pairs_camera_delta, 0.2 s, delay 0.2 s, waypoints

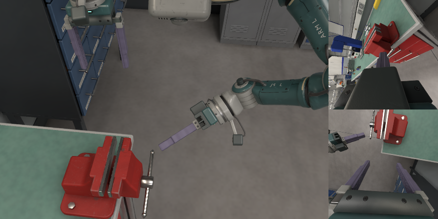R -128 -102 658, 7 70 71, -100 1 9, 80. L 1 86 735, -83 54 10, 16 5 99, 0. Camera 1607, 0 -64 -77

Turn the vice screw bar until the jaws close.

R: position x=+0 y=+0 z=+0 | L: position x=-2 y=-5 z=+6 rotation rx=-1.2 ry=+0.3 rz=+2.4
